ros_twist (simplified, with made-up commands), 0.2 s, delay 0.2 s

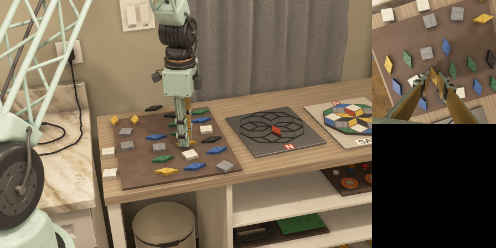R 652 375 39, 0 0 -100, 74 68 0, 25. Camera -43 -733 792, 47 74 -48, 83 -56 -6

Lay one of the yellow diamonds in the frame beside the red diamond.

twist: {linear: {x: 0.031, y: -0.013, z: 0.076}, angular: {x: 0.00, y: 0.00, z: 0.00}}
gripper: {position: 0.021}
